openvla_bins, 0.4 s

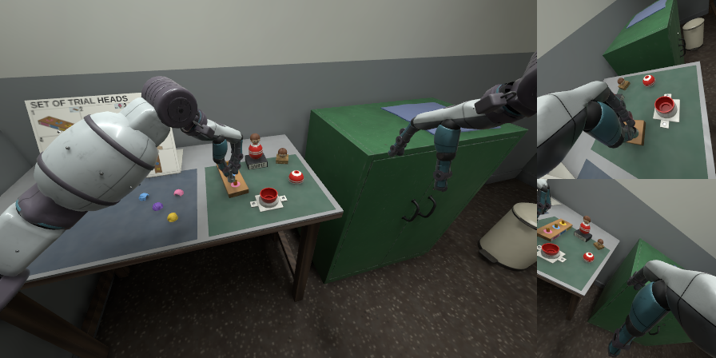R 351 -34 492, 0 79 61, -19 -60 78, 119, tips 21 -14 152, 30 130 154, 6 130 155. L -115 -31 620, 0 79 62, -57 51 -64, 0, tips 21 -44 153, 34 -65 155, 9 -65 155. Base. Camera 473, 0 -79 -61

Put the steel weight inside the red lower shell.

128 128 128 128 128 128 255 128 128 128 128 128 128 128 128 128 195 141 121 128 138 136 1 128 128 128 128 128 128 128 128 128 128 128 128
